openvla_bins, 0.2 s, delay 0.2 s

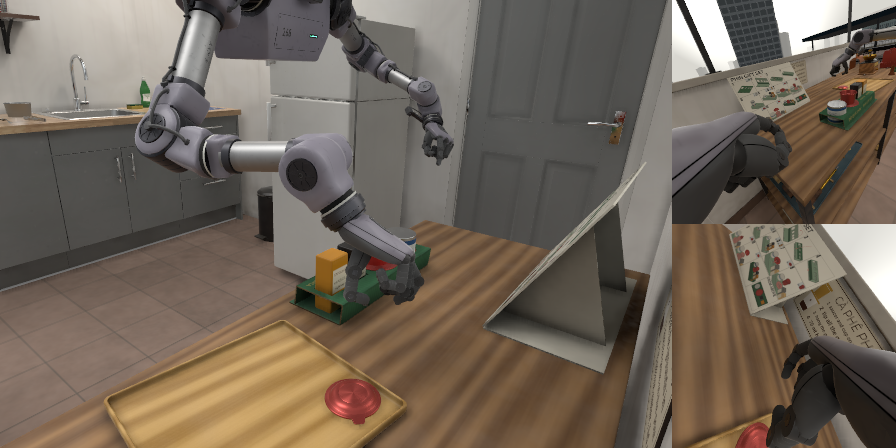R 68 119 627, -3 99 12, 100 2 1, 22, tips 15 20 109, 23 69 110, 5 44 74, -11 40 66, -27 38 60. L 279 -185 1329, -33 94 -1, -46 -15 87, 0, tips 33 -78 95, 26 -111 121, 5 -40 64, -11 -38 59, -27 -36 55. Base. Camera 435, 3 -94 -34

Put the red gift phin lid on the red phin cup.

119 154 109 126 131 129 43 128 128 128 128 128 128 128 128 128 128 128 128 128 128 128 128 128 128 128 128 128 0 128 128 128 128 128 128 128 128 128 128 128 128 128 128 128 128 128 128
